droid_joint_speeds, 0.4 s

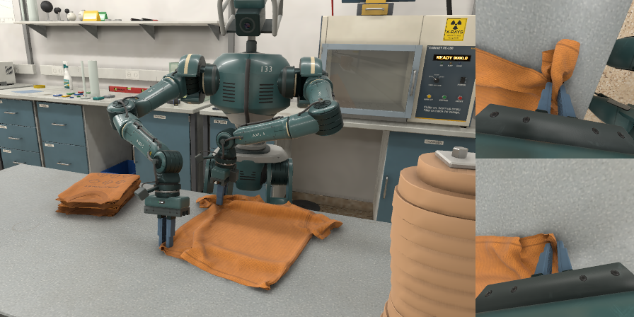R joints 70 31 -91 78 62 -65 70, 571 -159 816, 28 3 -96, -26 -96 -10, 11. L joints 79 6 -109 106 72 -68 1, 302 -60 825, -1 -10 -99, -98 21 -1, 12. Torso joints 413. Base. Camera 1368 119 1302, -95 -11 -29, -12 99 2

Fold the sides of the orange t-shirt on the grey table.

[0.00, 0.00, 0.00, 0.00, 0.00, 0.00, 0.00, 0.97, 0.00, -0.01, 0.01, 0.00, 0.00, -0.01, 0.01, 0.93, 0.000, 0.000, 0.000, 0.000]
